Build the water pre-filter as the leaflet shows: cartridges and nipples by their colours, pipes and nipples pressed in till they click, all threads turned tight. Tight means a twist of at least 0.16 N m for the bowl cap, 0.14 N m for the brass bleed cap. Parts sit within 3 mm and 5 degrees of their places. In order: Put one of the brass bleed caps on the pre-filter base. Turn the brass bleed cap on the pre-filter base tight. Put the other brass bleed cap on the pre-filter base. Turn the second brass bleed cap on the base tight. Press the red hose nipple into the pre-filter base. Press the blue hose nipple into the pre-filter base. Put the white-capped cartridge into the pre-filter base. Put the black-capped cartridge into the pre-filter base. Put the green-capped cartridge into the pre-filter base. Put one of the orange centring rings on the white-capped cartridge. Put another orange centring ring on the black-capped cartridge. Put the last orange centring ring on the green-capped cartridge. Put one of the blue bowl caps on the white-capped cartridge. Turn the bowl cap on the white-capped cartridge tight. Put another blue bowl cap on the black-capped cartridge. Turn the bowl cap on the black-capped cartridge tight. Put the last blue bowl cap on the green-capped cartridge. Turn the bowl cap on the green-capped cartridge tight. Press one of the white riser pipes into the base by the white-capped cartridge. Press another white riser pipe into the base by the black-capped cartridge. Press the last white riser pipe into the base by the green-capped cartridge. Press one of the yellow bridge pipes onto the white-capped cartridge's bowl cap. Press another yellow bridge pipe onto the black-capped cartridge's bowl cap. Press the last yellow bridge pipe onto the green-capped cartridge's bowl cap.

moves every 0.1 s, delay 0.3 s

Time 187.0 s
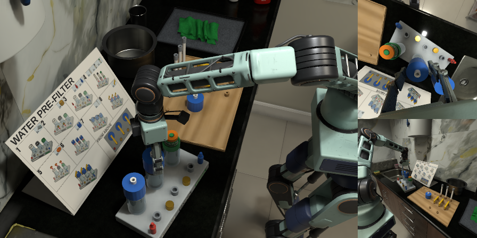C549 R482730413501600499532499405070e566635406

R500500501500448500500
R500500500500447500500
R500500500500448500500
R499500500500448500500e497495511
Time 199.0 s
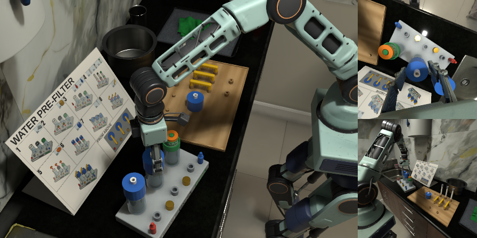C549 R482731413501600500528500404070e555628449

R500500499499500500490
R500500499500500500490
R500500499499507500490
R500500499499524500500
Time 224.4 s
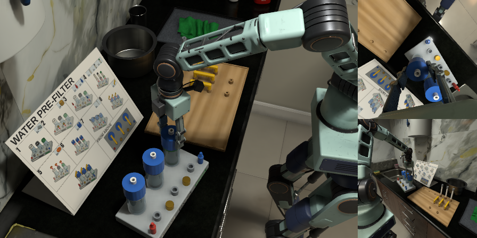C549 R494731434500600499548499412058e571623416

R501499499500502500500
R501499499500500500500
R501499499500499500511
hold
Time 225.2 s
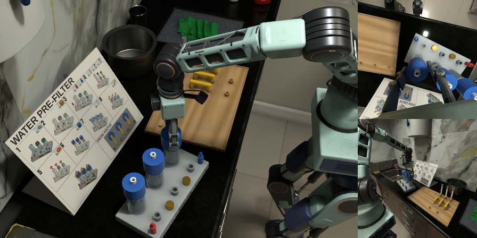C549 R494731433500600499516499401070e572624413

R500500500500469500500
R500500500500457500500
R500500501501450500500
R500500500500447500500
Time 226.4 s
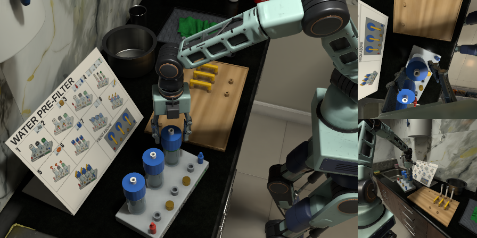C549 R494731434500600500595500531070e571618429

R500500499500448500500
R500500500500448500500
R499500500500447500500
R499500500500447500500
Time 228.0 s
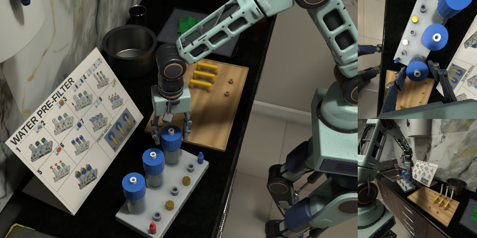C549 R494731434500600500408500462070e568616450

R500500500500448500500
R499500500500451500500
R500500500500457500500
R500500500500472500500
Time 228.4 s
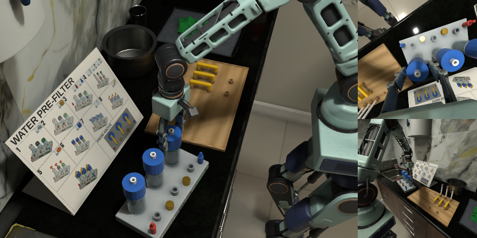C549 R494731434500600500463500407070e567617457

R500500500500489500500
R500500500
hold
R500500500500501500460
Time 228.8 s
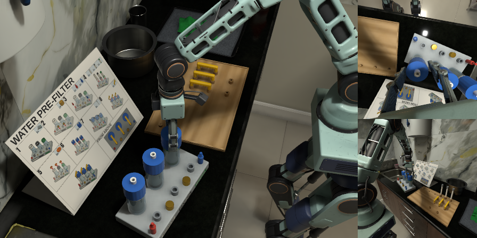C549 R494731434500600499516499401070e567618460

R500500500500500500460
R500500500500500500460
R500500500500500500460
R500500500500500500490
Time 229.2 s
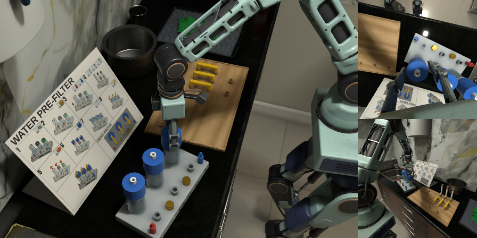C549 R494731434500600500516500401060e567618460

R500500500500500500490
R500500500500501500490
R500500500500515500500
R500500500500532500500
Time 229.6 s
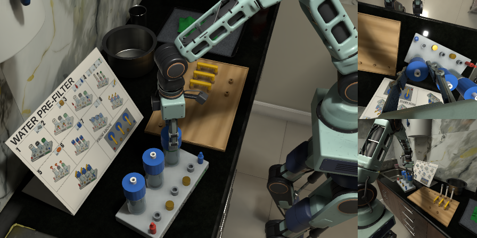C549 R494731434500600500516500401058e567618460

R500500500500544500500
R500500500499551500500
R500500500499553500500e502497484
R500500500499553500500
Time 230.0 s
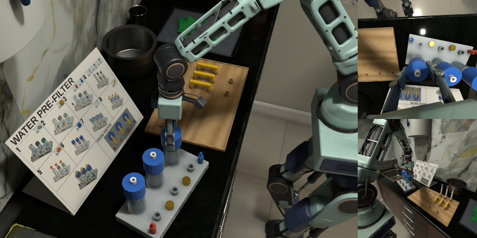C549 R494731434500600500474500404058e567617457

R500500500499553500500
R500500500499553500500
R500500500500553500500
R500500500500553501500
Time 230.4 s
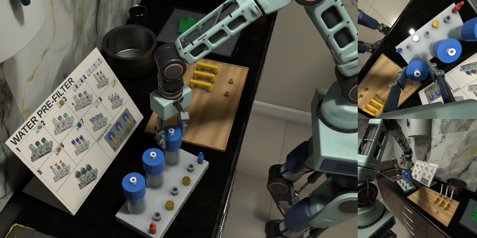C549 R494731434500600500412500453058e568616450

R500500500500554501500
R500500500500554501500
R500500500500553501500
R500500500500552501500
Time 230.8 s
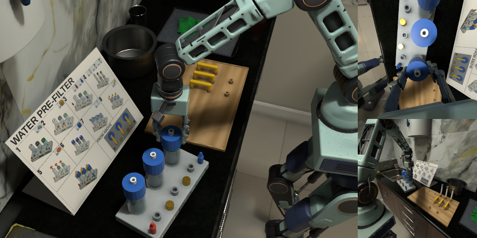C549 R494731434501600500405501532058e569616445

R500500500500553501500
R501500500500553501500
R501500500500553500500
R501500500500554500500e503502484
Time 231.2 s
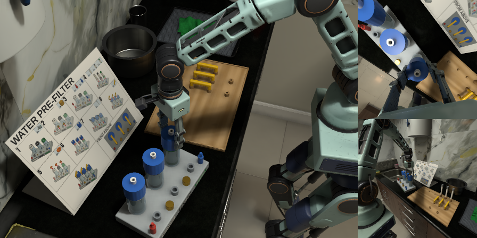C549 R494731434501600499458501591058e569616440

R501500500500553500500
R501500500500553500500
R501500500500553500500
R501500500500554500500
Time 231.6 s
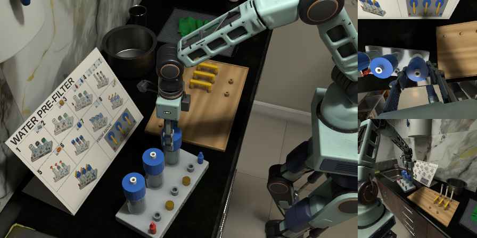C549 R494731434500600499538500593058e570617434

R501500500500553500500
R501500500500554500500
R501500500500553500500
R501499499500553500500e502505483
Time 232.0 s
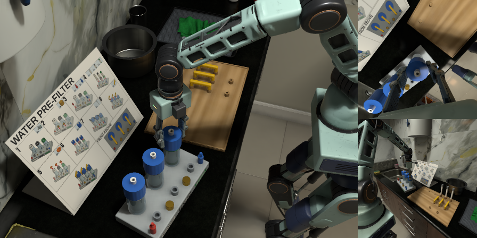C549 R494731434500600500593500537058e570619428

R501499499500553500500
R501499499500553501500
R501499499500553501500
R501499499500553501500
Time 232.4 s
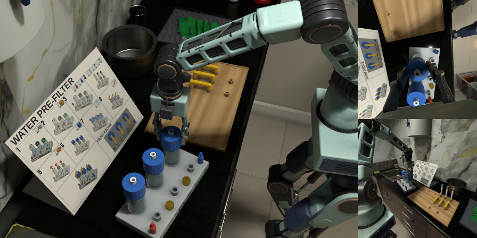C549 R494731434501600500590499457058e571621421

R501499499500543500500
R501499499500529500500
R501499499500516500500
hold
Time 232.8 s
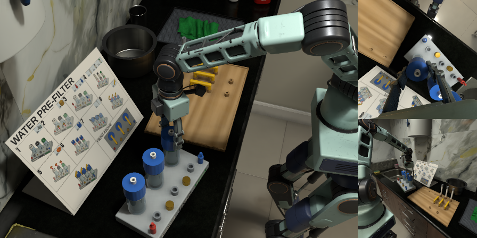C549 R494732434501600499538499407058e571624415

hold
R501499499500500500512
hold
hold
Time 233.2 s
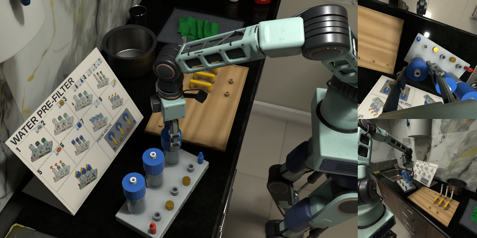C549 R494732434501600499525499403058e571624414

hold
hold
R500495500
R500488500
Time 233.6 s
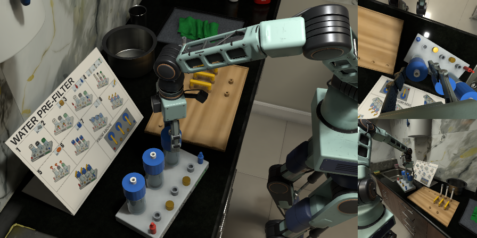C549 R494731433501600499524499403071e571624414

R500475501
R501464504500499500460e512489504
R502464516500492500500
R503471532500484500500
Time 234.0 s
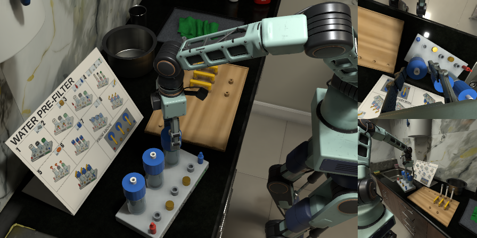C549 R494726434500600499525499403071e573622415

R504482548500476500500
R505492558501470500500
R506497562501467499500
R506497563501467499500
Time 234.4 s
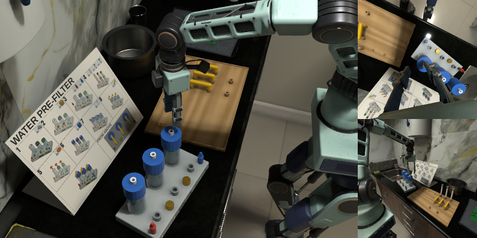C549 R495713447500600499546500411034e576616423

R506497563500467500500
R506497564500467500500
R506498563501467500500
R505498562501467500500
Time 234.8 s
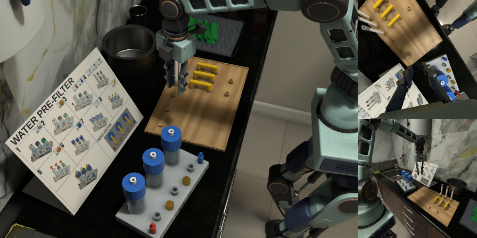C549 R498711474500600499583500444031e573614438

R506497563501466500500
R506497563501467500500e488509532
R506498562501467500500e487512533
R506501562500468500500
